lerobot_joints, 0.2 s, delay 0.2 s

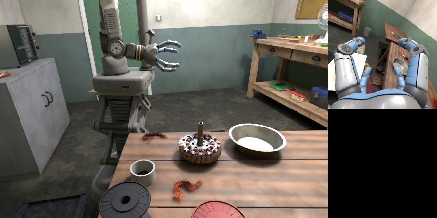R joints -28 24 137 99 75 -51, 203 335 266, -25 95 -18, 92 18 -34, 93, tips 0 -55 123, 51 0 123, 0 51 123, -51 0 123. Torso joints 206. Camera 1004 438 406, -90 -18 -41, -18 98 -4
{"j1.pos": -28.3, "j2.pos": 24.4, "j3.pos": 136.7, "j4.pos": 99.2, "j5.pos": 75.4, "j6.pos": -51.2, "grip.pos": 74, "thumb_x.pos": 0.0, "thumb_y.pos": -55.2, "thumb_z.pos": 123.1, "index_x.pos": 51.3, "index_y.pos": 0.0, "index_z.pos": 123.3, "middle_x.pos": 0.0, "middle_y.pos": 51.3, "middle_z.pos": 123.3, "ring_x.pos": -51.3, "ring_y.pos": 0.0, "ring_z.pos": 123.3, "t1.pos": 206.2}

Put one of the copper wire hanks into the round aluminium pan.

{"j1.pos": -20.6, "j2.pos": 34.2, "j3.pos": 119.2, "j4.pos": 80.3, "j5.pos": 70.4, "j6.pos": -29.6, "grip.pos": 51, "thumb_x.pos": 0.0, "thumb_y.pos": -43.0, "thumb_z.pos": 123.0, "index_x.pos": 32.5, "index_y.pos": 0.0, "index_z.pos": 123.2, "middle_x.pos": 0.0, "middle_y.pos": 32.5, "middle_z.pos": 123.2, "ring_x.pos": -32.5, "ring_y.pos": 0.0, "ring_z.pos": 123.2, "t1.pos": 206.2}
